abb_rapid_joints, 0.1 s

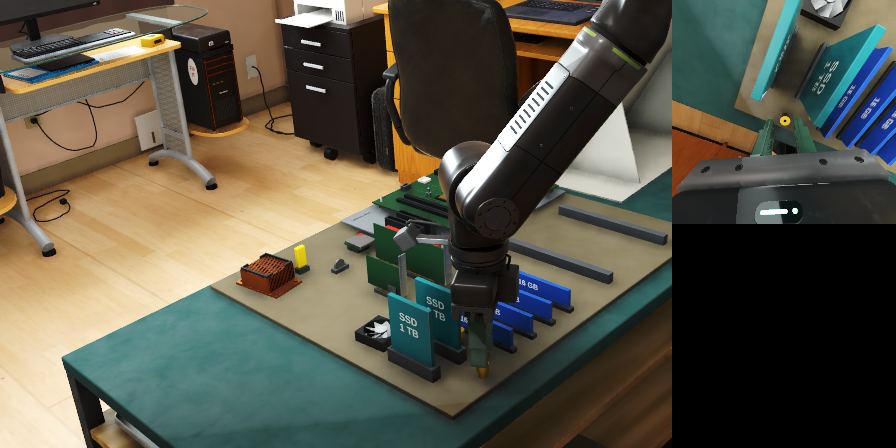R joints -51 33 107 0 40 22, 356 261 50, 0 0 -100, 49 -87 0, 27. Torso joints 475. Base. Camera -230 970 670, 69 -58 -43, -68 -73 -10
MoveAbsJ [-50.9,33.4,106.7,-0.2,39.8,21.8], vmax, fine, tool0;
g_MoveTo 26.7;
Set_torso [474.8];
Set_base [0.0,0.0,0.0];

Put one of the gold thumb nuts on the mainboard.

MoveAbsJ [-51.0,33.8,106.9,-0.2,39.2,21.8], vmax, fine, tool0;
g_MoveTo 26.2;
